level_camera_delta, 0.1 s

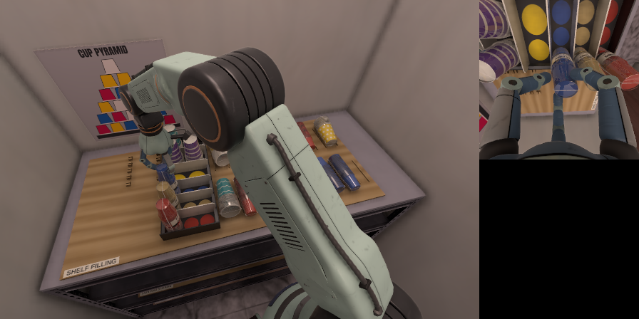R -246 542 447, -3 100 -3, -30 -4 -95, 38, tips 0 -23 145, 27 13 146, -26 13 146. Base. Camera 737, 0 75 66, 100 0 0

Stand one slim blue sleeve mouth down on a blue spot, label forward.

R498510501500500500485t500500500i493499498m507499498 B500500500
